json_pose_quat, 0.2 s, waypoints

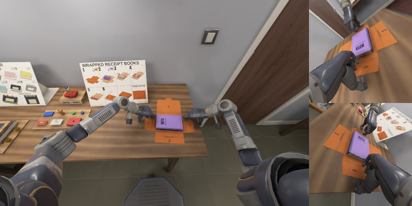R 461 -270 9, 3 7 -100, 39 92 7, 28, tips 16 17 107, 16 77 107, 6 44 74, -10 40 66, -22 40 59. L 498 13 8, 1 -7 -100, -13 99 -7, 28, tips 16 -17 106, 16 -76 107, 6 -44 74, -10 -40 67, -22 -39 60. Base. Head -4 50. Camera 110 -6 651, 64 -4 -77, -7 -100 0
{"right": {"position": [0.461, -0.270, 0.009], "rotation": [0.006, 0.197, 0.980, 0.035], "gripper": 0.028, "thumb": [0.016, 0.017, 0.107], "index": [0.016, 0.077, 0.107], "middle": [0.006, 0.044, 0.074], "ring": [-0.010, 0.040, 0.066], "little": [-0.022, 0.040, 0.059]}, "left": {"position": [0.498, 0.013, 0.008], "rotation": [0.001, -0.065, 0.997, -0.034], "gripper": 0.028, "thumb": [0.016, -0.017, 0.106], "index": [0.016, -0.076, 0.107], "middle": [0.006, -0.044, 0.074], "ring": [-0.010, -0.040, 0.067], "little": [-0.022, -0.039, 0.060]}, "base": [0.000, 0.000, 0.000], "head": [-0.071, 0.872]}

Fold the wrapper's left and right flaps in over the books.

{"right": {"position": [0.461, -0.268, -0.004], "thumb": [0.016, 0.018, 0.106], "ring": [-0.010, 0.040, 0.065], "little": [-0.021, 0.040, 0.059]}, "left": {"position": [0.498, 0.012, -0.005], "thumb": [0.017, -0.017, 0.106], "little": [-0.021, -0.038, 0.059]}}
